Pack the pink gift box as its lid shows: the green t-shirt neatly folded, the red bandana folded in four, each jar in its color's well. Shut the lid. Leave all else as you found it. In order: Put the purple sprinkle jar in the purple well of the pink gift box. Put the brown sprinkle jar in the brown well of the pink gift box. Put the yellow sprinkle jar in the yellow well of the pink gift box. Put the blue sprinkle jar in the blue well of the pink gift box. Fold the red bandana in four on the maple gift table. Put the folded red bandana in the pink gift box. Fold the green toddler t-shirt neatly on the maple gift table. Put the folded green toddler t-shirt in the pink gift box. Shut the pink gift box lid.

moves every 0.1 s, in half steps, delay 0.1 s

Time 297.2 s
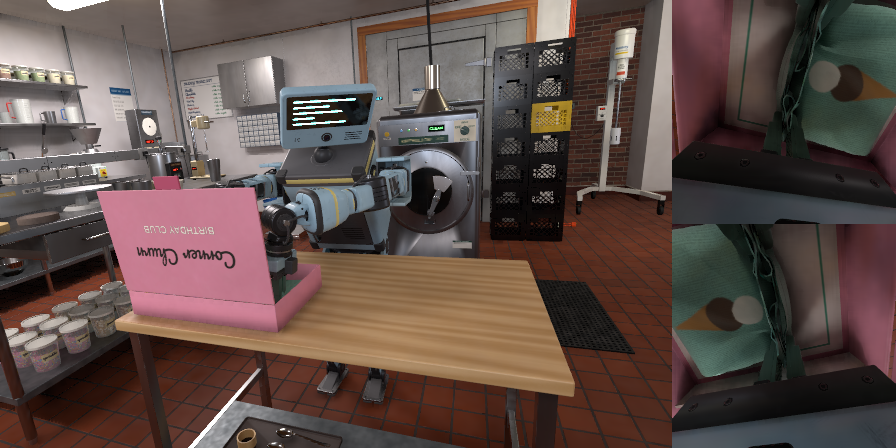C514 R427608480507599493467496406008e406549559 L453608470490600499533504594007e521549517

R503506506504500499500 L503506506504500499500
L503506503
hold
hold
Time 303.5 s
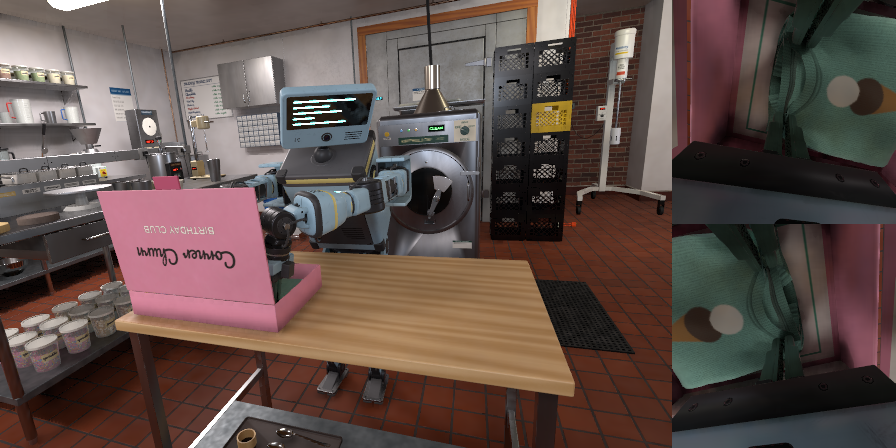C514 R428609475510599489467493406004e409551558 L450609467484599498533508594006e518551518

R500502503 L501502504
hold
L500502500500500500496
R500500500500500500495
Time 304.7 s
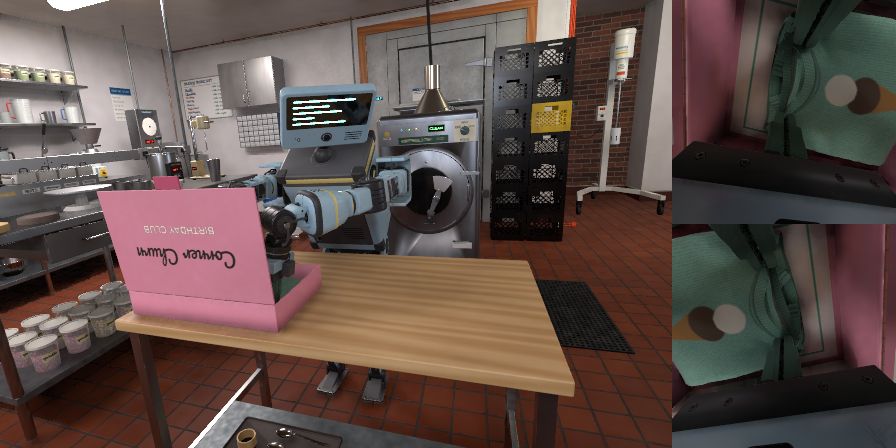C514 R428608476511599489467493406003e408550558 L450608468484599498533507594004e519550517

R500478500 L499478499
R499478499 L499476499
R500480497 L500478497
R499482496 L499480496
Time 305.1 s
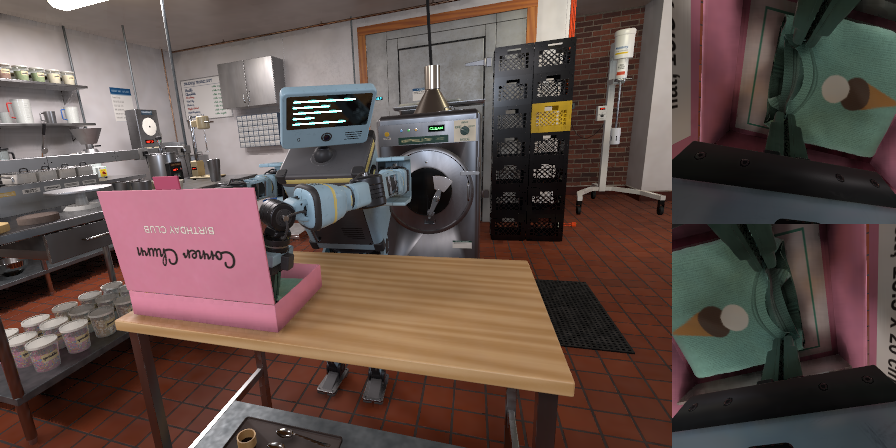C514 R428603476511599489467493406003e409548558 L450603468485599498533507594004e519547518

R499482496497500500500 L499484496499500501500
R497484494496500501500 L497486494496500501500
R494486491494500503500 L497486491496500501500
R497490489494500503500 L496488490494500500500
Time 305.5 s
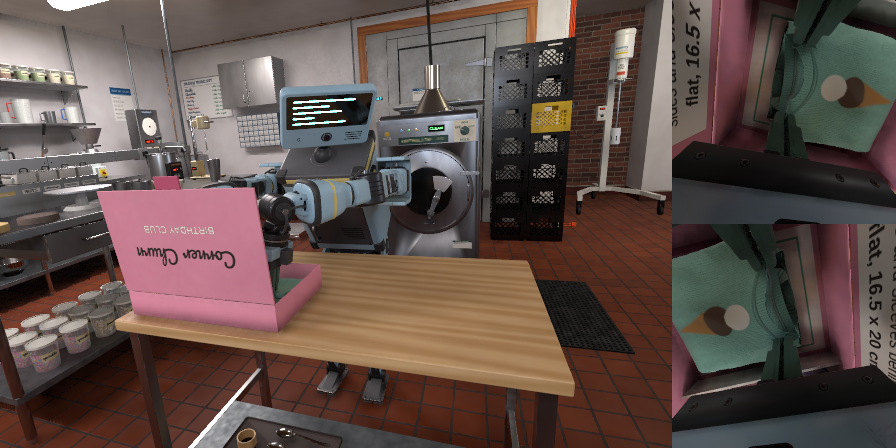C514 R427599474510598486467490406003e409546558 L449599466484599496533510594004e518545518

R496494490494500503500e500488500 L497492489493500501500
R497498489494500503500 L497498489493500501500
R494500489493500501500 L497502486494500503500
R496504487493500501500 L494504486493500504500
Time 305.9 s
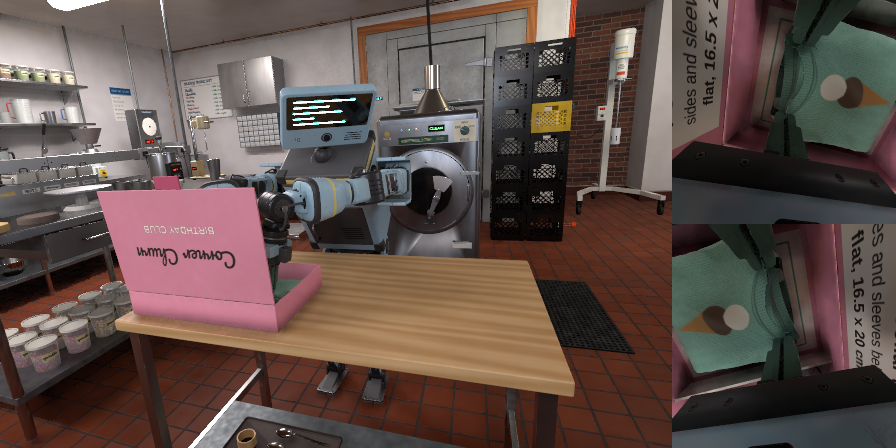C514 R426599472508598482467486407003e409545558 L449599464483598492533514593004e518545518

R493506487494500503500 L494506486491500503500
R497504489494500503500 L497504489493500501500
R497504491 L497504491496500501500
R497502494497500500500
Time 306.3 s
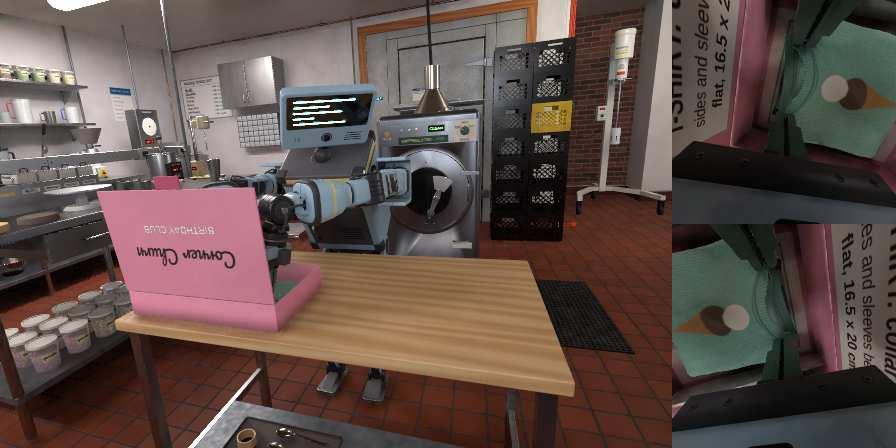C514 R425600470507597478468482407003e409546558 L448600462481597487533519593004e518545518

hold
hold
hold
hold
R499506499499500501500 L500504497
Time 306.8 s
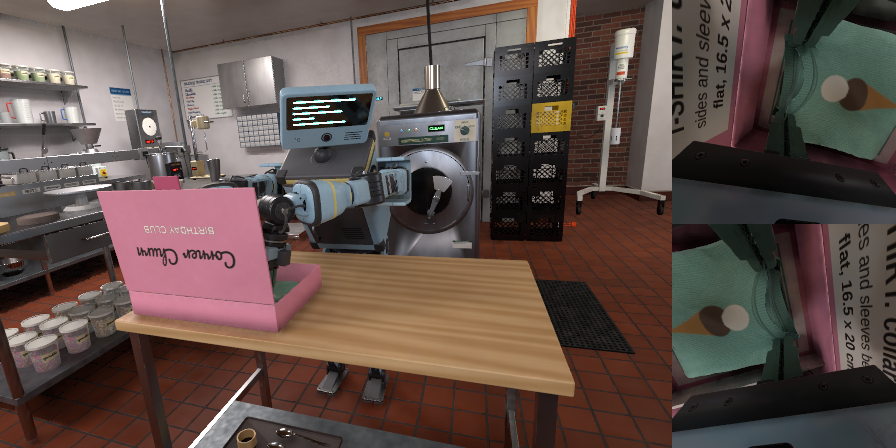C514 R425600469507597478468481407003e409546558 L448600461481597487533519593004e518546518

R497510497 L499510496499500501500
R497516497 L497516497
R500516497499500501500 L497518497497500500500
R500518497 L500518497
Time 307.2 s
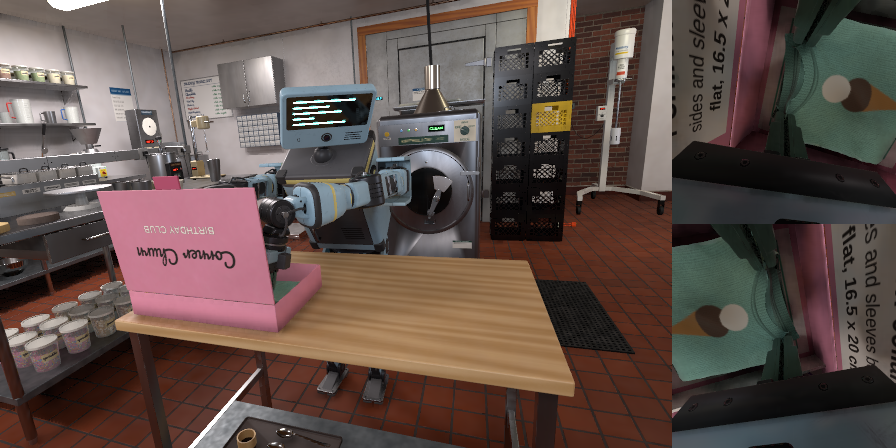C514 R425603469506597477468480407003e409547558 L447603461480597486533520592004e518547518

R497520497 L500518497
R499522499499500499500 L500520497
R501522499 L499524499
R500520500 L499522501
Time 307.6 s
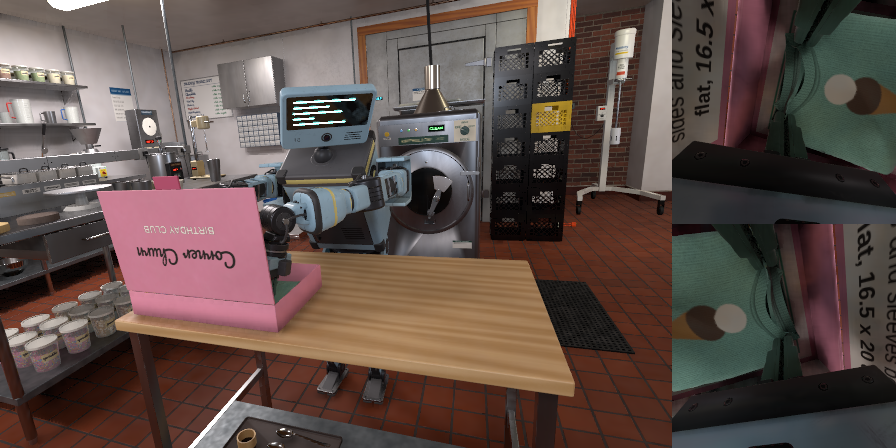C514 R425607468507597476468479408003e409550558 L447607460480597485533520592004e517550518

R500518500 L499518501
hold
hold
hold
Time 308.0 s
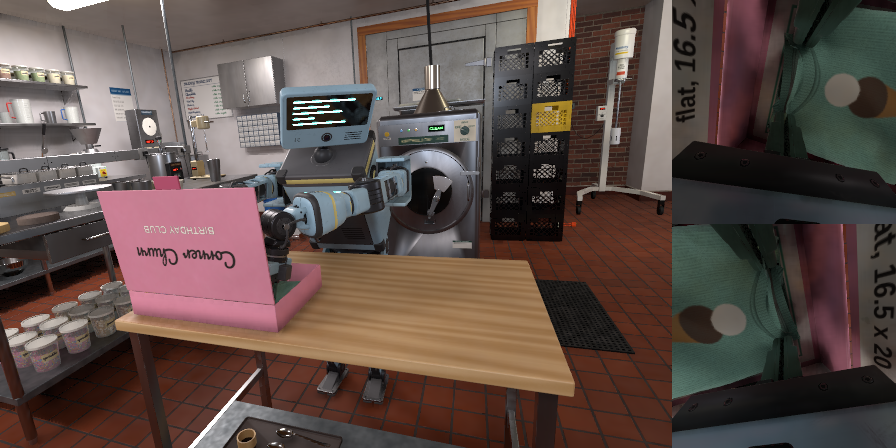C514 R425609468507597476468479408003e409551558 L447609461480597485533521592004e517551518

R501504504 L503504503
R504504507503500500500 L504504507503500500500
R504504510507500499500 L504504510504500499500
R506502511 L504504513506500497500
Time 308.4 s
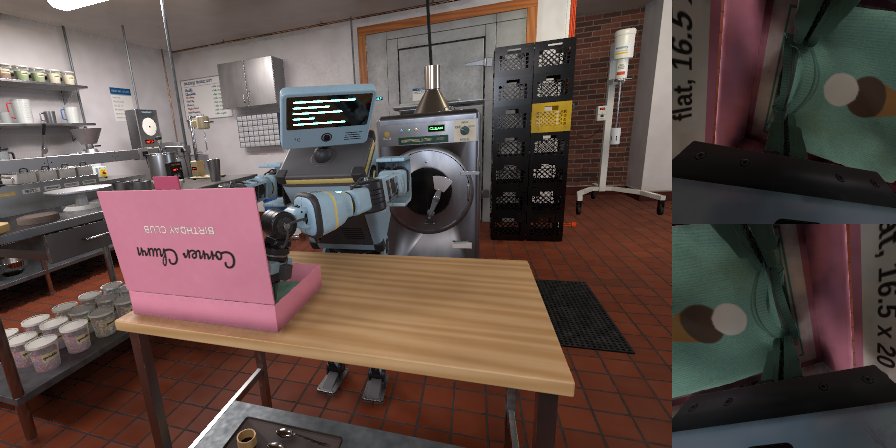C514 R425609470507597478468481407003e409551558 L448609462480597486533520592004e519551518

R506502514506500497500 L506504514507500496500
R506502514506500497500 L507504513509500497500
R506504511506500497500 L506504511
R504504507504500499500 L506504509504498499500
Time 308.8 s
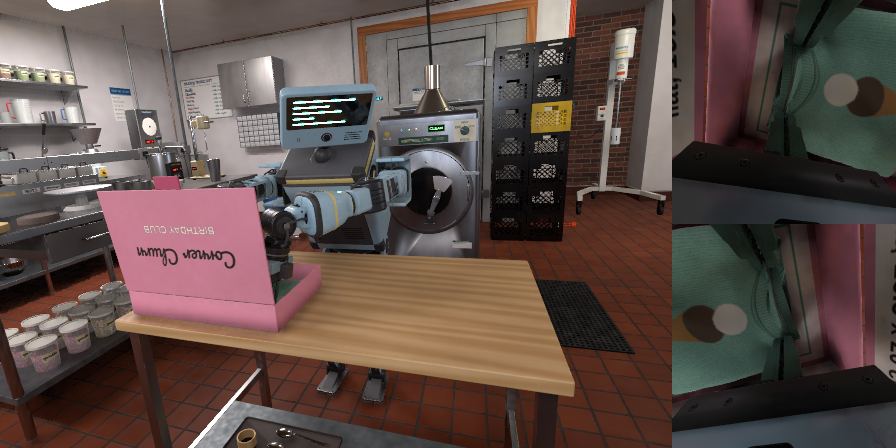C514 R426609472509598481467485407003e407551558 L449609464482598490533516593004e520550517

R501502504 L503504506
hold
hold
R500502497503500500510 L500502497501502499510
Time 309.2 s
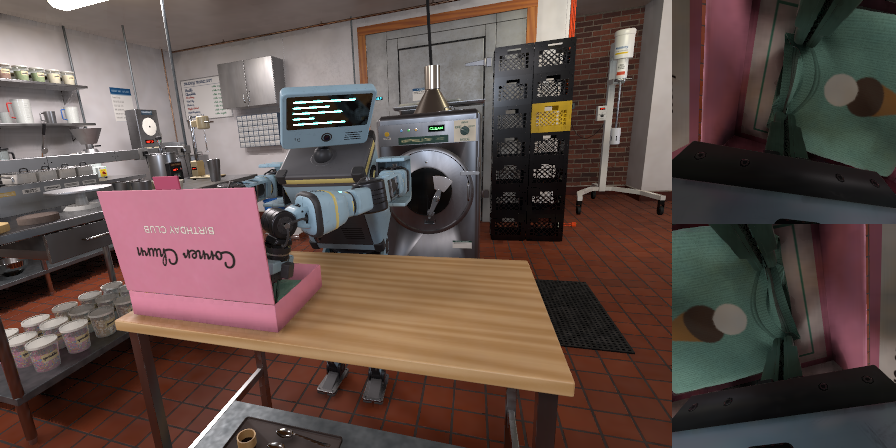C514 R426609473509598482467486407003e407551558 L449609465482598491532515593004e520550517

R499500493503500500518 L497500494504502499517
R497500491 L496500493503500500500
R497498491499500501509 L497500491499500501508
R497498491496500501500 L497498491496500501500
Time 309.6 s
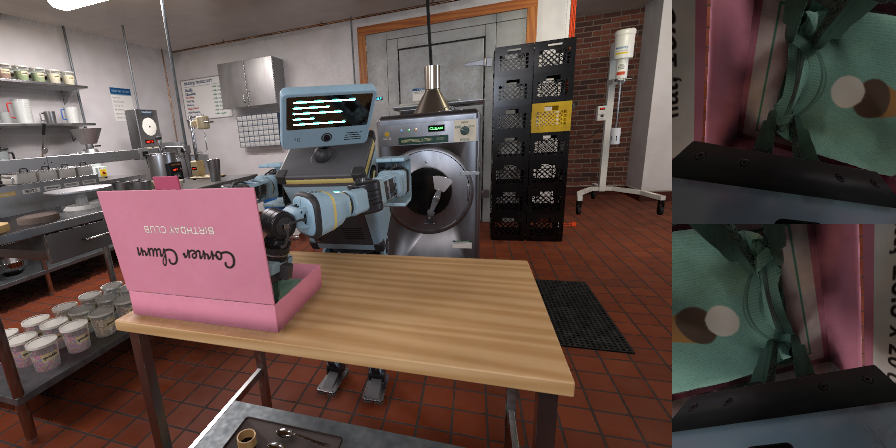C514 R426609471508598483467486407028e411551557 L448609463482598492533514593029e517551519

R497500491496500501509 L496498490496500501508
R496500490496500501500 L496498490494500500500
R499500490494500503508 L497500491493500501508
R496498490491500503500 L499498490494500503500
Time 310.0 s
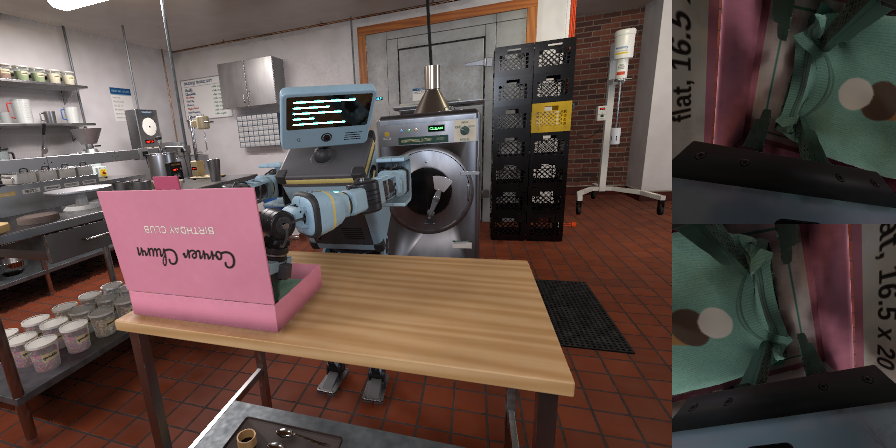C514 R425608469507598479467483407045e411551557 L448608461481597488533518593044e516551519

R497498491493500501507 L499498490494500503508
R497498491493500501500 L496498490494498503500
R497500491 L497498491496498501500e503490503
L499500496496500501500
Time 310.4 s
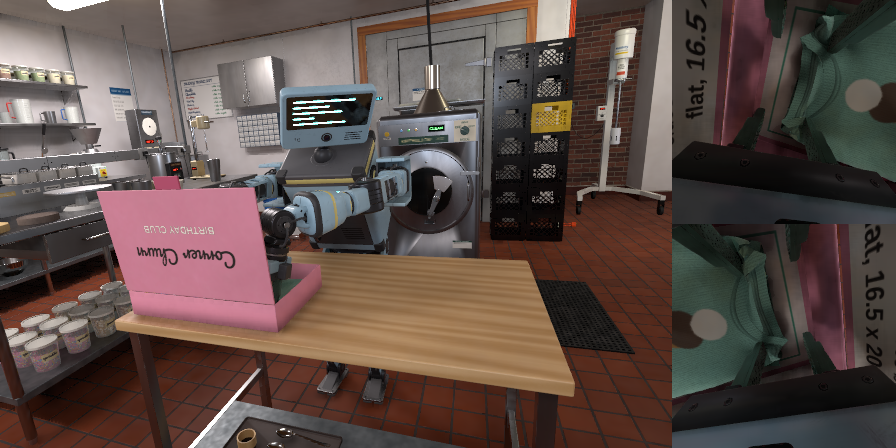C514 R425607468506597475468478408052e410550558 L447608460480597484532522592052e517550518

L499500499
hold
hold
R500490500496500501496 L500490500497500500495
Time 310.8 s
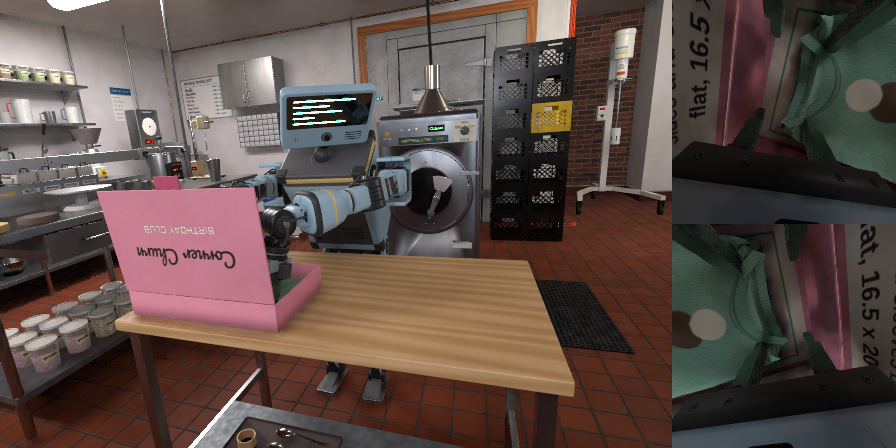C514 R425607467506597475468478408051e410551558 L447607460479596483532523592051e518549518

R500480503493500504492 L500480503493500501491
R499476504490500504500 L501476504491500503500
R503476506490500504488e466474514 L501476504490500504488
R501480504487500504500 L503480503487500504500
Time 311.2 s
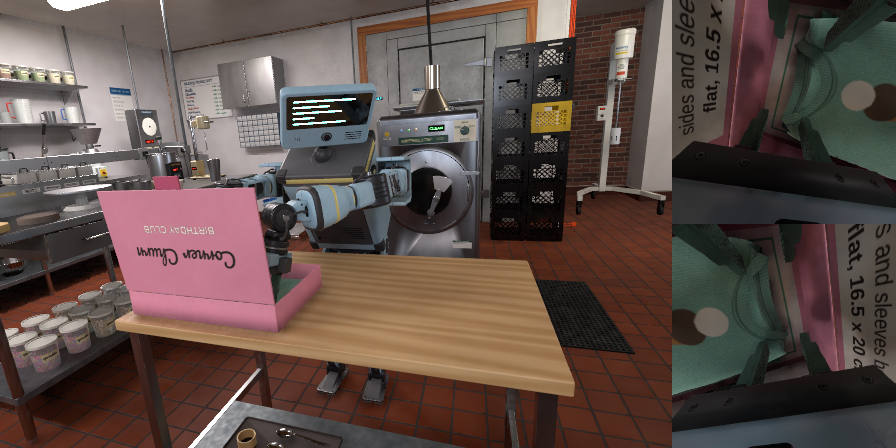C514 R425603468503595469469471410032e403546560 L447603460478595478532529590031e524546516

R501484501487500504488 L501484504487500504489
R500488503487500504500 L500488503487500504500
R501490501489500503500 L500492500490500504500
R501496501493500501500 L500494500494500503500
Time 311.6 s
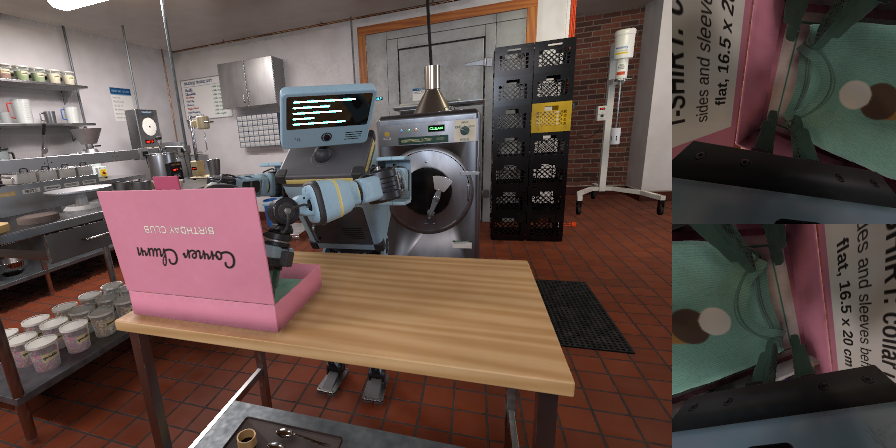C514 R425600469501591460470462413020e397543563 L447600461475592469531538587020e529543514

hold
R500500500
hold
R500502500500500500497 L500502500500500500497
R500508500500500500497 L500508500
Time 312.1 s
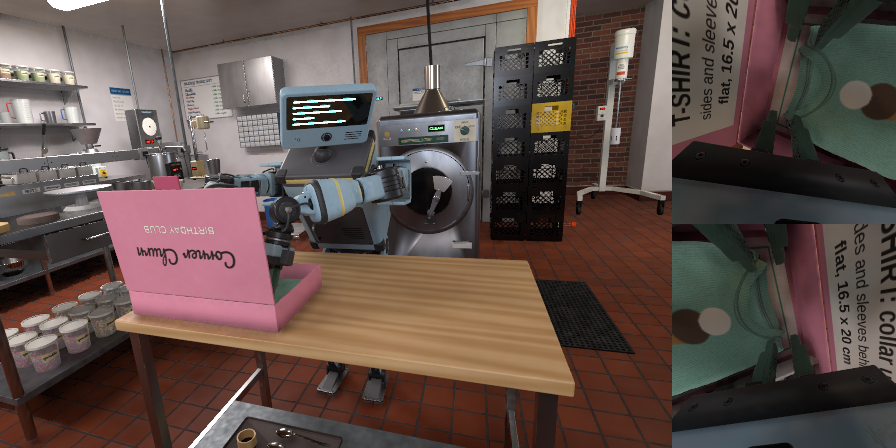C514 R425600469501591458470461413017e396543563 L448600461474591468530539587017e530542514

R499514499 L499516499
R499520496 L500520497
R499520496 L500520497
R499518496 L499518496
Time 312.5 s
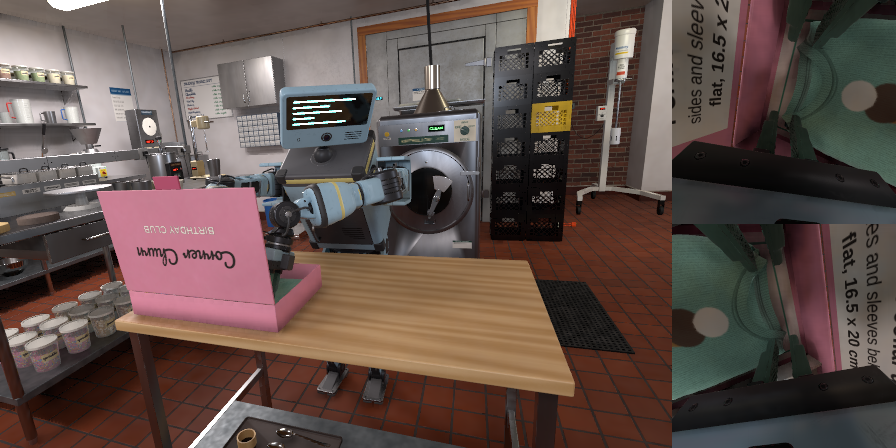C514 R425604468501591459470461413017e397545563 L448604460474591468530539587017e530545514

R499514493500500500497 L497514494500500500496
R497512491 L497510491
R497510491 L497510489
R496508490 L496510490
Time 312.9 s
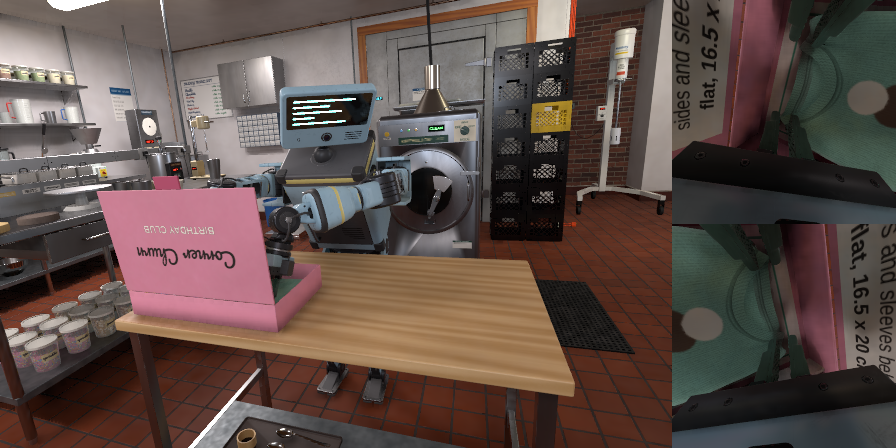C514 R424606467501591459470461413014e398547562 L447606459474591468530539587013e528547515

R496506490499500501500 L496508490499500501500
R496506490 L496506490
R496506490497500500500 L496504490497500500500
R496504490497500500500 L497504491496500501500
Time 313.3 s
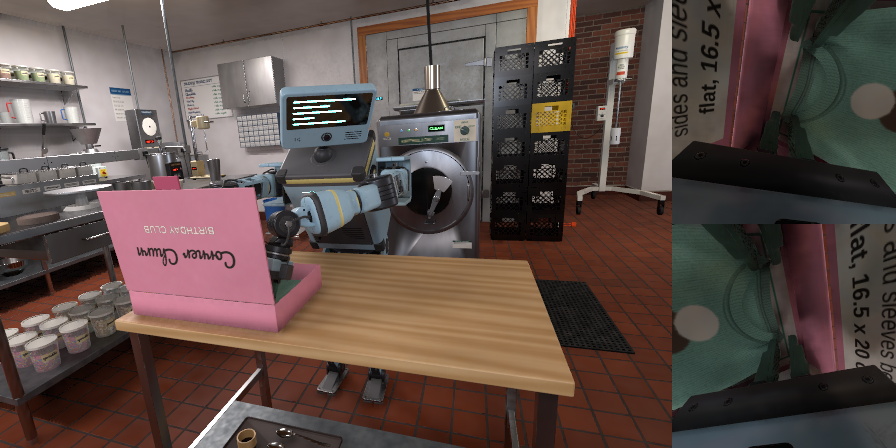C514 R424608464500591458470460414014e400549561 L446608457474591467530540586013e526548515

R497504491497500503500 L497504491
R500504492 L499504490497500500500
R499504493497500500500 L497502491
hold
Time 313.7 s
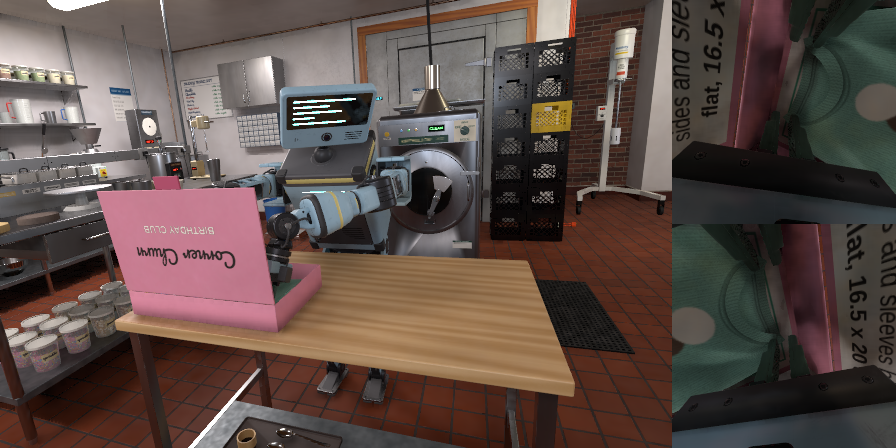C514 R423608463500590456470458414014e401550560 L446608455473590465530542586013e525549515

hold
hold
R497502497499500501496 L499502499499500501497
R497502494497500503494 L499502496496500501495
R499502493496500501500 L499502493496500501500
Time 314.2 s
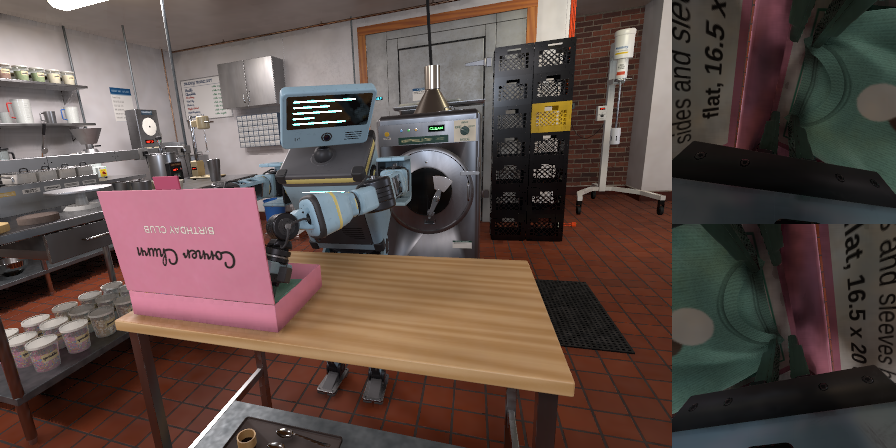C514 R423608462499589455470457415006e401550561 L445608454473589465530543585007e525549515

R499502493496500501500 L499500493496500501500
R497502494496502501500 L497502494494500503500
R497502494496502501494 L497502494494500503493
R497500494494500503500 L499502493496500501500
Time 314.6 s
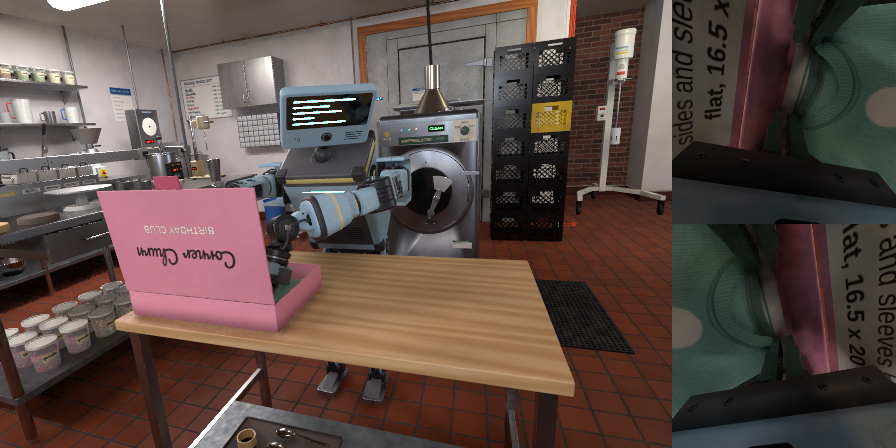C514 R422609461498588452470454416000e401550561 L445609453471588461529547583000e526550515

R497502494 L499502496496500501500
R500500497497500500500 L499502499
R501500499
hold
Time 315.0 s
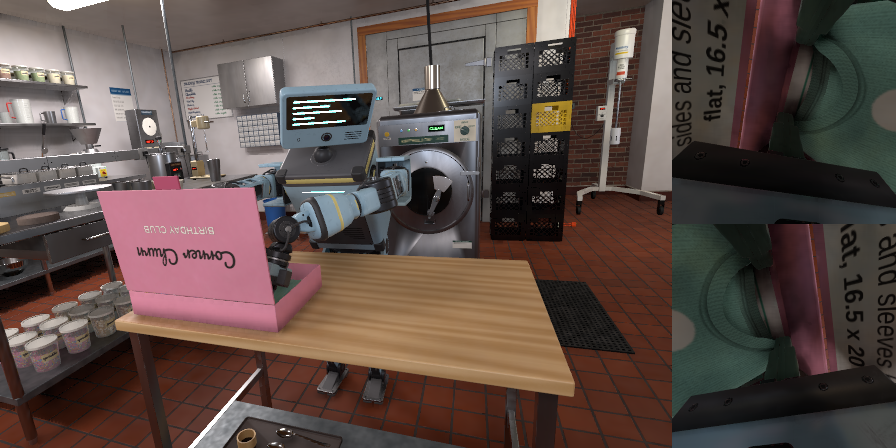C514 R422609460497587450471451418000e401551561 L445609452471586459529549582000e526550515

hold
R500494500e501490499 L500492500
R500484500 L500484500e497484500
R500476500 L500478500
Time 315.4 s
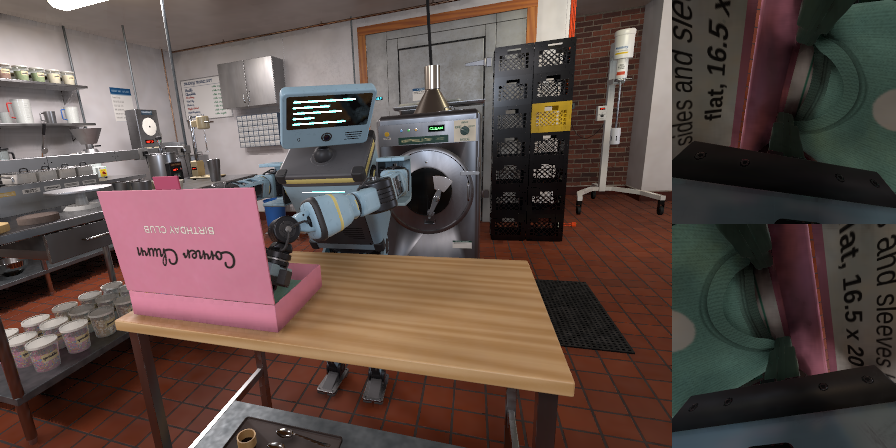C514 R422608460497587450471451418000e401549561 L444608452471587459529549582000e526548515

R499474501 L500474500
R499472501 L500472500
R500470503 L500470500
R501466507 L503464503
